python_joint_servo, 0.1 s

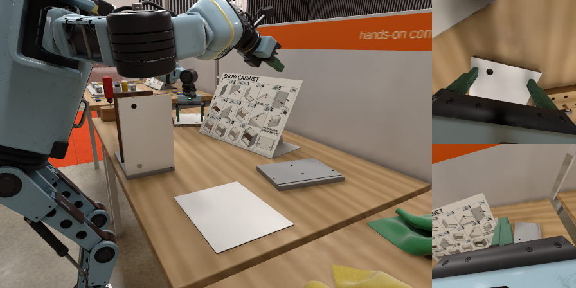R joints 96 76 -65 116 51 -51 45, 595 -389 1084, 86 7 -51, 8 -100 0, 0. L joints 96 33 -88 77 77 -79 -69, 571 215 794, 0 0 -100, -91 41 0, 106. Torso joints 428. Base. Camera 40 -1034 1139, 45 83 -33, 88 -48 1
right.servo_j([1.684, 1.334, -1.132, 2.023, 0.896, -0.892, 0.790])
right.gripper.move(0.000)
left.servo_j([1.671, 0.575, -1.534, 1.344, 1.336, -1.371, -1.209])
left.gripper.move(0.106)
torso.move(0.428)
base.move(0.000, 0.000, 0.000)

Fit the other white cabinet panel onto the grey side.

right.servo_j([1.684, 1.330, -1.133, 2.019, 0.894, -0.893, 0.788])
left.servo_j([1.646, 0.553, -1.539, 1.298, 1.326, -1.353, -1.225])
